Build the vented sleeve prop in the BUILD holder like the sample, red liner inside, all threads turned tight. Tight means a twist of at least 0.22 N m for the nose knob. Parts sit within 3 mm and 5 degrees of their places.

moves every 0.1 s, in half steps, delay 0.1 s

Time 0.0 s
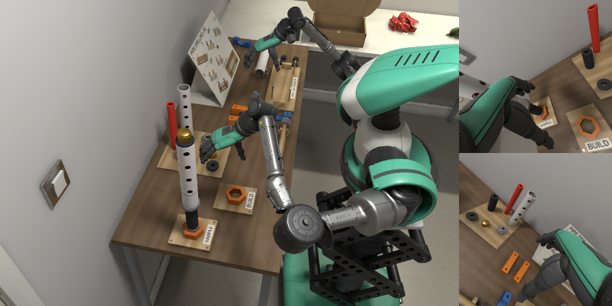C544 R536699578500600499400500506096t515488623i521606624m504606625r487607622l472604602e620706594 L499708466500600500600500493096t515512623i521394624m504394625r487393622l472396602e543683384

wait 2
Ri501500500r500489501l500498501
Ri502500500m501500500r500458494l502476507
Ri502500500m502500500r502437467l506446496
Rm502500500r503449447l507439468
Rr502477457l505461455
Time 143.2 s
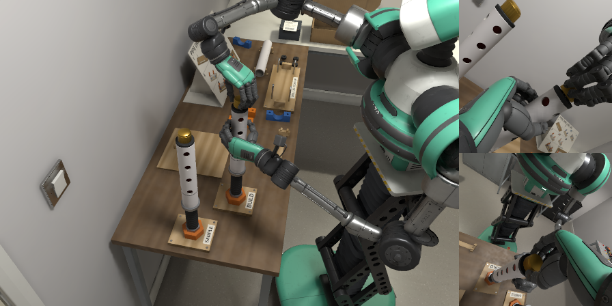C544 R512663478500600500587500451028t515524624i521568625m503567626r488562622l472564609e548617543 L510685476490500599599501510042t515486624i520429625m504428625r488428621l472431609e609703387

R502500499498624501500t503521494i500488497m500491497e569496588
R501500497498624501500t503522494
R501500497498618501500i499488497
R501500497498612501500m501491497e562488550
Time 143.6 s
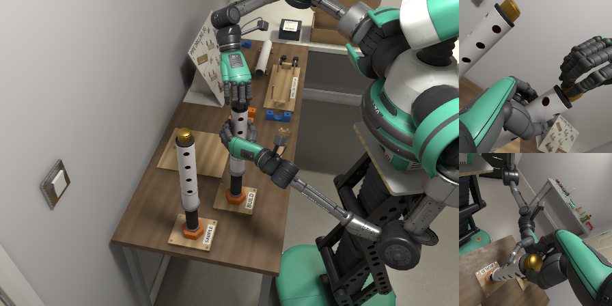C544 R512663478500600501519501402028t515525624i522568626m503567626r488562622l472563609e561617561 L510685476490500599599501510042t515486624i520429625m504428625r488428621l472431609e609703387

R499500498498606501500
R499498498499602503500
R498498496498600501500
R498498496498600501500
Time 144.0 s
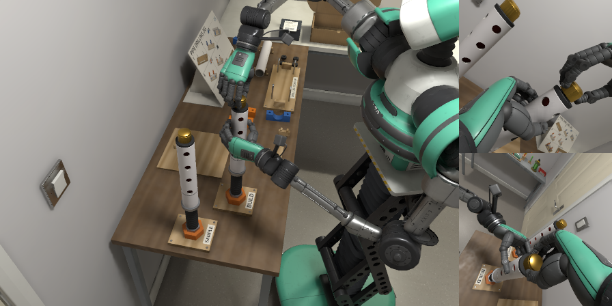C544 R512663478500600501447501415028t515525624i521568626m504567626r488562622l472563609e571614568 L510685476490500599599501510042t515486624i520429625m504428625r488428621l472431609e609703387

R498500496500602500500e477480477
R499500498500608500500
R497498497500616500500
R497498499500624500500
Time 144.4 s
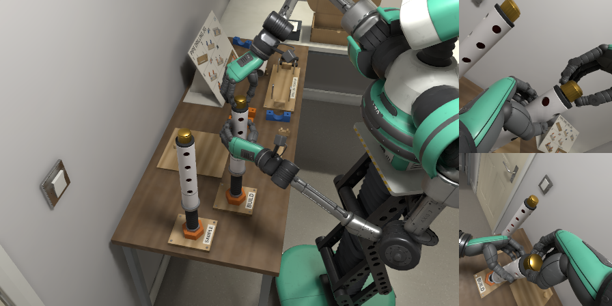C544 R512663477501600500405501470028t515525624i521568626m504567626r488562622l472563609e568609564 L510685476490500599599501510042t515486624i520429625m504428625r488428621l472431609e609703387

R495500498500626500500e439446396
R497500499500626500500e448446385
R498498501502626499500
R501500502502626499500e463472392
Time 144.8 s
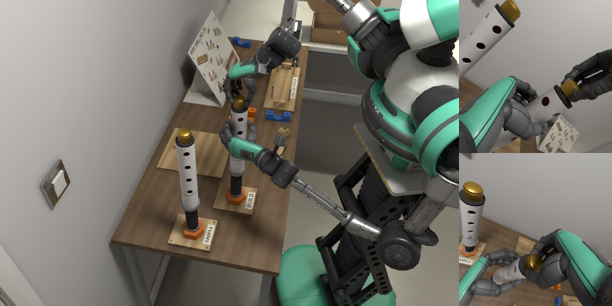C544 R511663477500600499415501553028t515525624i521568626m504567626r488562622l472563609e557599546 L510685476489500599599501511042t515486624i520429625m504428625r488428621l472431609e609703387

R501500502501624497500e476472397
R500500500501590497500e491476426
R501498497501544497500
R502500499
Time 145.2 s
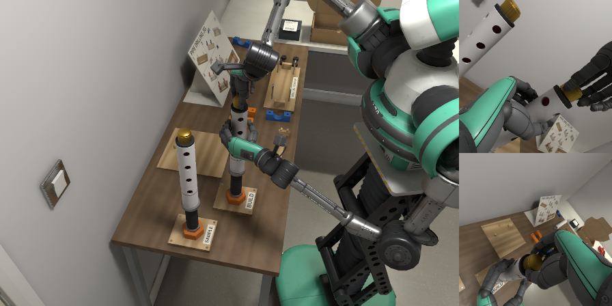C544 R511663478499600500478500597028t515525624i521568626m504567626r488562622l472563609e552593527 L510685476490500599599501510042t515486624i520429625m504428625r488428621l472431609e609703387

Rt502521494
Rt501515496i499491498m501493498
hold
R499500498500500500500 Lt501466492i500517495l501502500
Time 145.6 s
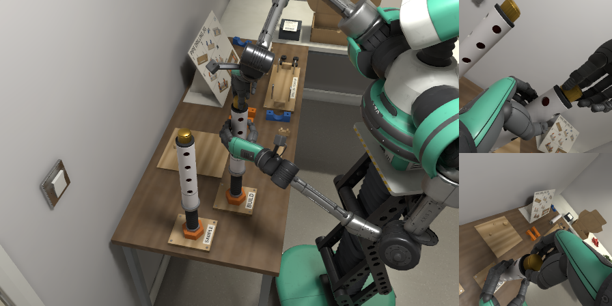C544 R511663478500600500483500598028t515525624i521568626m504567626r488562622l472563609e551593525 L510685476490500599599501510042t515486624i520429625m504428625r488428621l472431609e609703387

Rt501511497i500494498m500495498
Rt500503500i500498500m500498500
R503500501500498500500t500499500i500501500m500501500r500501500l500501500
R503498501500496500500t500499500i500502500m500502500r500502500l500502500
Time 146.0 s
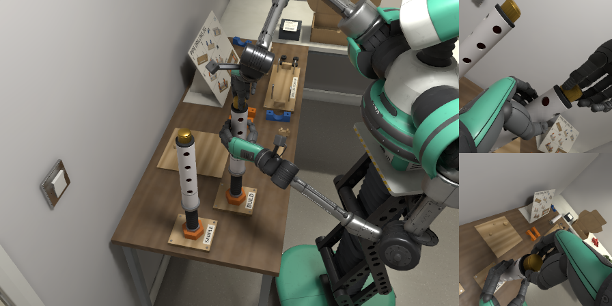C544 R511663477500600500483500598029t515524624i521568626m504568626r488562622l472563609e551593525 L510685476490500599599501510042t515485625i521429625m504428625r488428621l473431609e609703387

R503500501497492499500t500499500i500502500m500502500r500503500l500503500
R502500499497476499500t500498500i500502500m500502500r500503500l500503500
R500500500500452500500t500495500i500505500m500506500r500508500l500508500
R500498500501418502500t500494500i500506500m500507499r500512500l500513500e524492551
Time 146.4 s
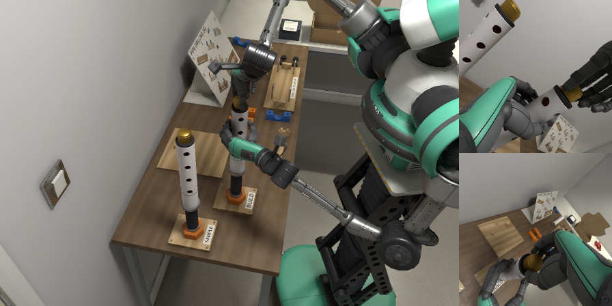C544 R511663478501600499475501597034t515522625i521571626m504570626r488564622l472566609e552593527 L510685476490500599599500510042t515486625i521429625m504428625r488428621l473431609e609703387

R502498499501392502500r500511500
R504498500500378500500t500498500
R504498500500376500500e546532609
R503498501500376500500
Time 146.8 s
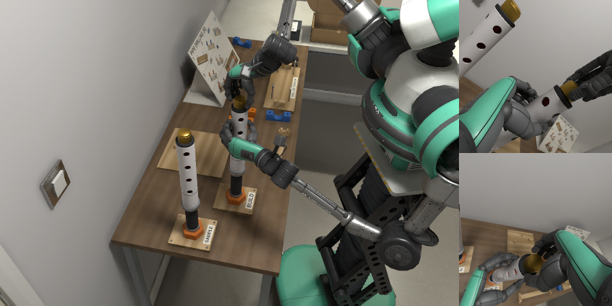C544 R512663477501600500419501559045t514516625i521577626m504577625r488577622l472579609e558594542 L510685476490500599599500510042t515486625i521429625m504428625r488428621l473431609e609703387

R503498501501378502500e555558605
R503500501501384502500
R503500501498390501500
R501500502497394499500e530554546
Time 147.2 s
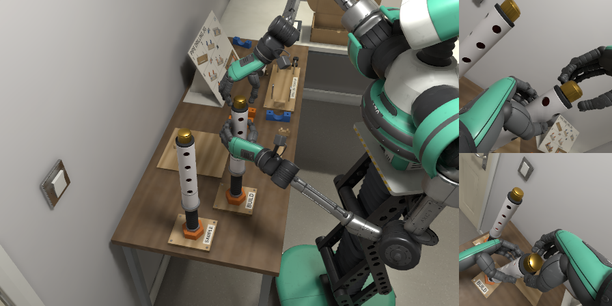C544 R512663477501600501402501479046t514516625i521577626m504577625r488577622l472579609e568604562 L510685476490500599599500510042t515486625i521429625m504428625r488428621l473431609e609703387

R499500503498398501500
R499500503500400500500
R499500503499402498500
R498500501499402498500
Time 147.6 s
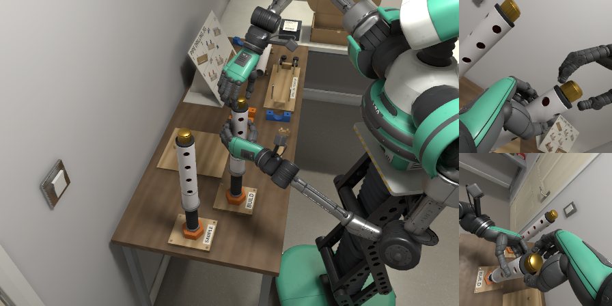C544 R513663478500600501441501419046t514516625i521577626m504577625r488577622l472579609e571614569 L510685476490500599599500510042t515486625i521429625m504428625r488428621l473431609e609703387

R498500501499394498500
R501500502500382500500
R500500500499376498500e428506433
R500500500499376498500
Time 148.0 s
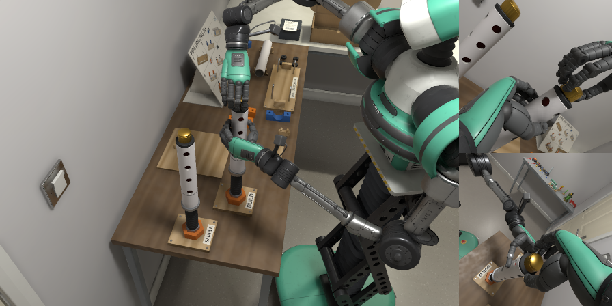C544 R512663478500600501511501401046t514516625i521577626m504577625r488577622l472579609e563617563 L510685476490500599599500510042t515486625i521429625m504428625r488428621l473431609e609703388

R500500500502376499500e429498408
R500500500502374499500
R499498498502374499500e447494401
R497500499502378499500
